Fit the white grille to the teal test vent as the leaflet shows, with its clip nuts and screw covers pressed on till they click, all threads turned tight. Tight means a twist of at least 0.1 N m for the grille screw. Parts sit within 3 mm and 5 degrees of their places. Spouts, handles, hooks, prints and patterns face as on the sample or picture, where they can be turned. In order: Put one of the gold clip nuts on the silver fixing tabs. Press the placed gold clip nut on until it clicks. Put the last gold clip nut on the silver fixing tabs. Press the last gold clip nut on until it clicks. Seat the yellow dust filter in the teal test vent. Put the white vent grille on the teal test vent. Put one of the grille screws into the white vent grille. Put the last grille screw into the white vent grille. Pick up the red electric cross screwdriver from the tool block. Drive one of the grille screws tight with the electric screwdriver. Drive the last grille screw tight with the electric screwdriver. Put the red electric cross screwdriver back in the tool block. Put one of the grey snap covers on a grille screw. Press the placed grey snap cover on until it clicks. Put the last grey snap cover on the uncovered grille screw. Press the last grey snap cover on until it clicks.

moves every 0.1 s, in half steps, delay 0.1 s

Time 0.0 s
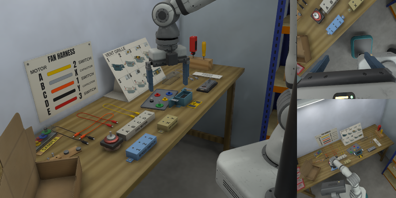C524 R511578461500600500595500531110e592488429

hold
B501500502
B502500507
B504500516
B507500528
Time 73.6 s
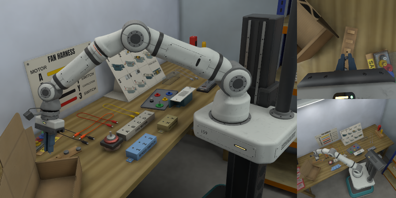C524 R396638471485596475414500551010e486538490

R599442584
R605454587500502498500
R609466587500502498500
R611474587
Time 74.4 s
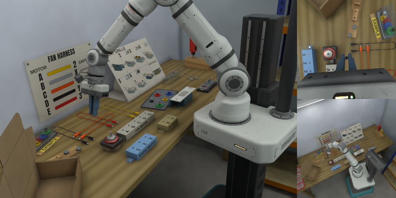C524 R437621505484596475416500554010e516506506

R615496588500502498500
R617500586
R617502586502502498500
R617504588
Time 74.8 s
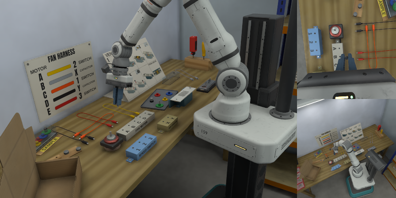C524 R461620522484595475416500555010e531498513

R617508588502502498500
R617510588500502498500
R617514586500502500500
R617518586500502500500
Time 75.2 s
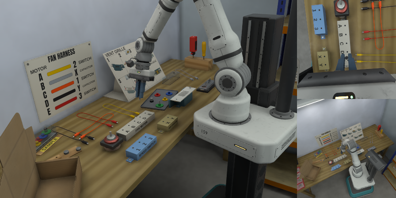C524 R484621539483595475417500556010e542495518

R615522586502502498500
R615524586
R612530583500502498500
R606534579500502498500
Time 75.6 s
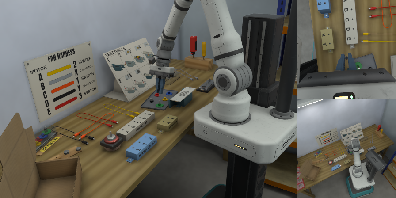C524 R507625556482595476418499557010e550495526

R585534565
R562528547
R534518527
hold
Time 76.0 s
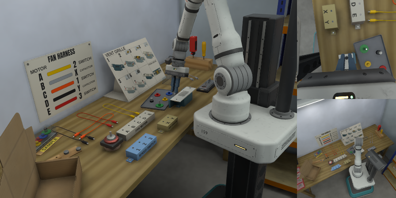C524 R525631569482595476419500558010e555498536

hold
hold
R500500500500502500500
R500502500
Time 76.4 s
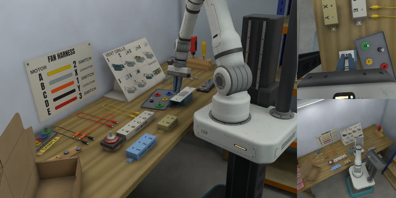C524 R527632570483596476419500558010e556498538

R500516500
R500532500
R500534498
R500526498
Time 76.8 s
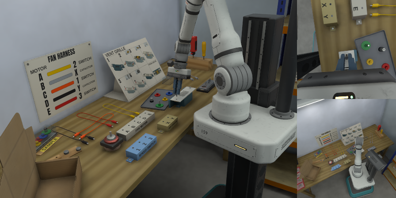C524 R527635570483596476419500559010e555500540

R500522498
R500524500
hold
R500514500
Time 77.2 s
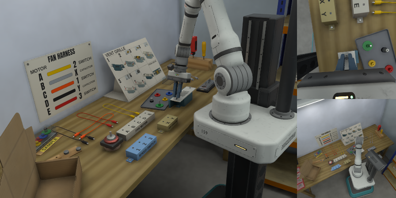C524 R527639570482595476419500559011e553502544

hold
hold
R500502500
R500496500
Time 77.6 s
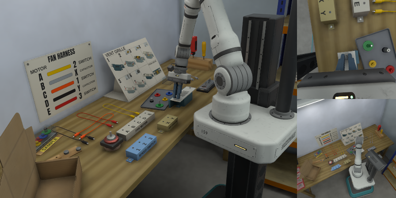C524 R527640570483595476419500559010e553502544

R500494500
R498496498
R498500498
R498504500
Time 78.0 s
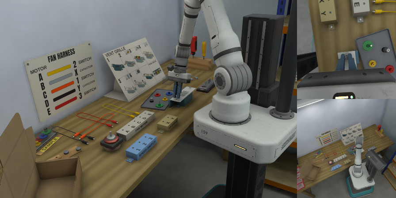C524 R526639570483596476419500559010e553502544

R500506500
R500506500
R500504500
hold
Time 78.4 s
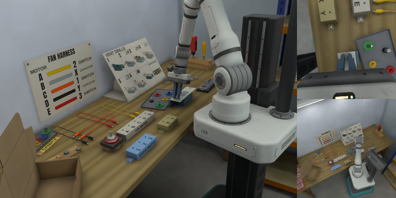C524 R526640569483596476419500559010e553502544

hold
R500500500500500500510
R500500500500500500505
hold
hold
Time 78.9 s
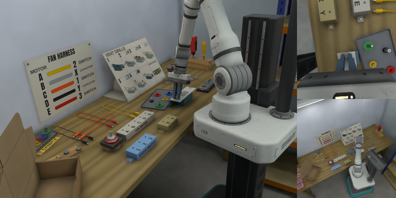C524 R526641569483596476419500559014e553502545

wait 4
R500500498
hold
hold
hold
R500496500
R500484500e500486500
R500468500e500468500
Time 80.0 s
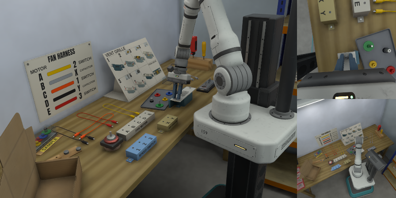C524 R526640569483596476419500559015e553502544

R500454500e500456500
R500446500e503450492
R500446500e503450492
R500452500e500454498
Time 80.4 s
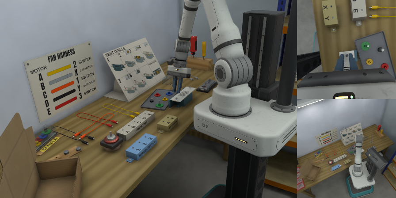C524 R526630569483596476419500559015e553494543

R500456500e500456502
R500456500e500456502
R500456498e500456500
R500458500e498458502
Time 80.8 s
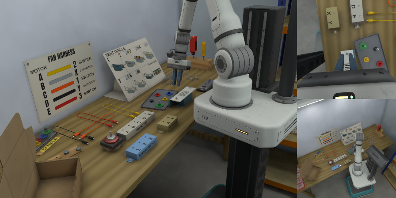C524 R526621569483596476419500559015e553485543

R498462500e498460506
R500474500e495468512
hold
R500498500
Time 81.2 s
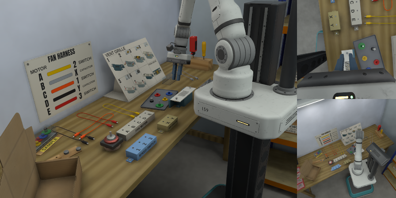C524 R526615569483596476419500559015e553477544

hold
hold
hold
R500500500
B496500506
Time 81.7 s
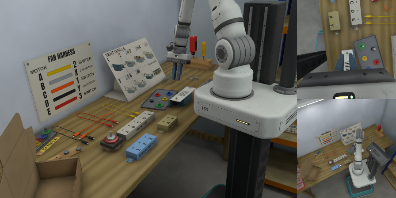C524 R526615569483596476419500559015e553476545

B487500518
B476499537
R502500502 B467499554
B460498568
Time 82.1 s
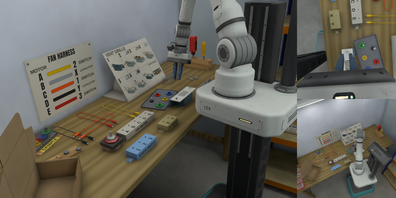C524 R528615571484596476417500556015e555476547

B457497577
B459496577
B465496569
R498498496 B475494553
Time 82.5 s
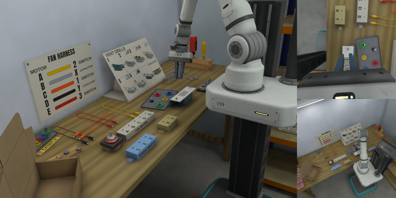C524 R530615573487596473410500543015e561476553

B486491524
R498500502 B494489501
R498500500 B491488493
B481489491
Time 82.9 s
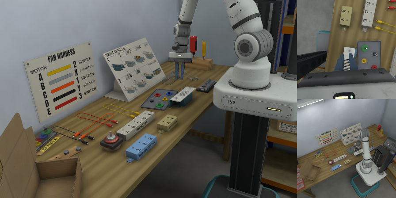C524 R531615571490596472406500534015e563476555

B471489485
B463491477
B458492473
B454493469
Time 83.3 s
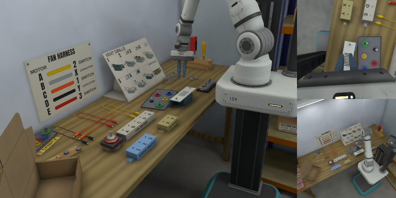C524 R535615580491596472405500532015e568476563

B452494465
R502500502 B453495461
B457496460
B462497461
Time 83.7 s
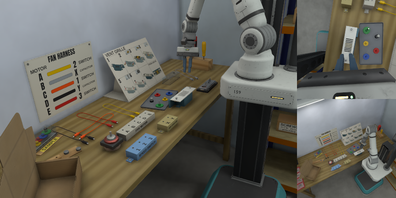C524 R545615597490596472406500533015e577476580

B469498465
B478499469
R498500498 B489499475
hold
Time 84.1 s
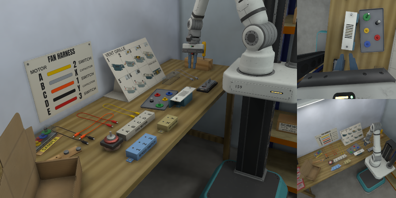C524 R553615612489595472407500537015e584476593

R498500496
hold
hold
hold
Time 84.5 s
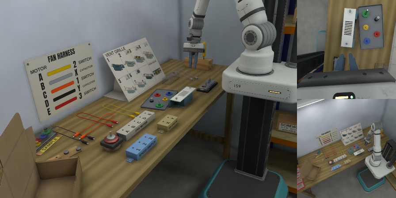C524 R554615614488596473408500539015e585476595

R504492524500510498540 B500500500
R508482555500524494540
R515472592503538490540
R517466612503546486540
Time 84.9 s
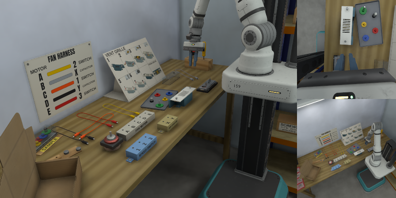C524 R555613618488596474411502546015e586476596

R520462626503552486540
R519462630503554484540
R521462632503554484540
R521464632503554484539
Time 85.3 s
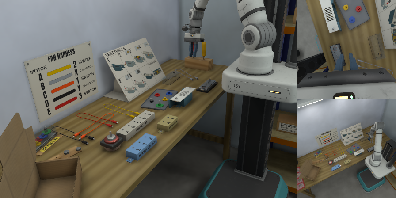C524 R558606643489597480433508574021e591478602

R521464632503556486500
R521466632505556486500
R521468634505556488500
R519470634507556491500
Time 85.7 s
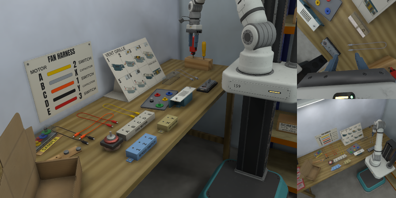C524 R563598670493599485467512594057e593483611

R521472634509556491500
R521474634509556491500
R521476634509556493500
R521478636509556493500
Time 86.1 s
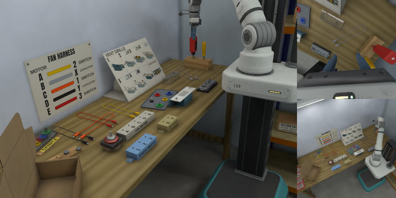C524 R567592697495600492506508599060e594493622

R519478632509554493500
R518482622507552493500
R513504589506546495500
R508526555504538496500
